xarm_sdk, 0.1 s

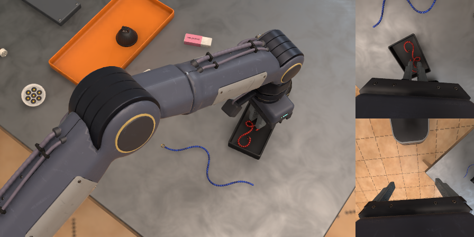R 444 26 1040, 0 0 -100, 0 100 0, 110. L 593 477 826, 0 0 -100, -34 94 0, 11. Camera 352 71 1717, 8 44 -89, 98 -21 -1
right.set_servo_cartesian([444.4, 26.4, 1039.7, -179.9, -0.1, -179.9])
right.set_gripper_position(850)
left.set_servo_cartesian([593.3, 476.7, 825.8, -179.8, -0.1, -160.1])
left.set_gripper_position(87)

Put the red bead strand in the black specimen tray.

right.set_servo_cartesian([444.3, 26.2, 1039.7, -180.0, -0.1, -179.9])
left.set_servo_cartesian([593.3, 476.7, 826.5, -179.9, -0.2, -160.0])
left.set_gripper_position(120)
